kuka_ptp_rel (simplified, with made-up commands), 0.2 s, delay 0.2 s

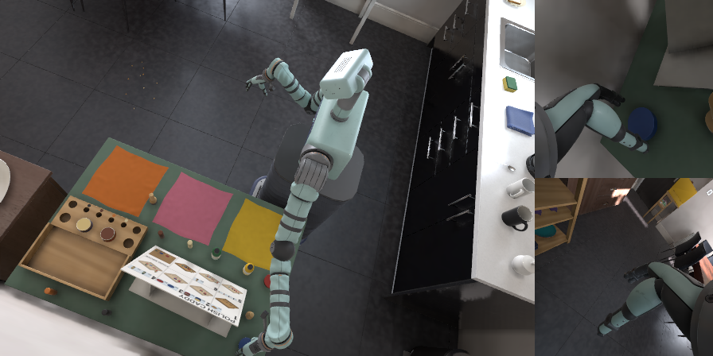R joints 10 13 2 131 65 -138 62, 378 -252 921, -16 0 -99, 99 0 -16, 81, tips 13 -10 103, 18 89 104, 3 90 105. L joints 2 44 113 55 42 -89 -29, -3 817 846, 0 0 -100, -57 -82 0, 78, tips 13 6 105, 17 -84 106, 4 -85 105. Torso joints 298. Base. Camera 192 822 2214, -2 -45 -89, -92 -34 19

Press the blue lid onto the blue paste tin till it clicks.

L: PTP_REL {A1 -0.27, A2 0.14, A3 -0.22, A4 -1.27, A5 -0.14, A6 1.35, A7 -0.67}
L: GRIP(77.6)
